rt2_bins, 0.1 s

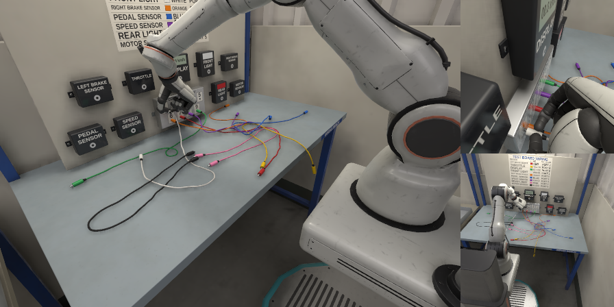R 840 18 98, 44 20 -87, 1 -98 -22, 0, tips 26 52 154, 26 79 156, 9 63 90, -14 61 80, -31 59 73. Base. Camera 85 503 422, 57 -64 -52, -76 -65 -2

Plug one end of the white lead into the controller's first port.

0 129 128 128 128 128 127 255 128 128 128 128 128 128 128 129 128 128 128 128 128 128 128 128 128 128
